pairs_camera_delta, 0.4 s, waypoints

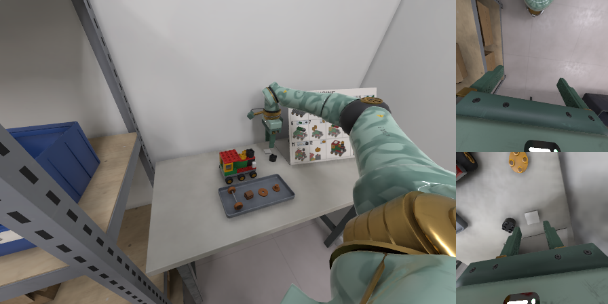R 189 -46 692, 9 81 59, -11 -58 81, 46. L -401 420 -108, 1 81 59, 20 58 -79, 110. Base. Head -42 36. Camera 428, 0 -81 -59

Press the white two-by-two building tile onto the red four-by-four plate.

R: position x=+0 y=+14 z=+11 rotation rx=+0.3 ry=+0.0 rz=+0.1 | L: position x=+0 y=+0 z=+0 | head pan=+0.0 tilt=-0.1
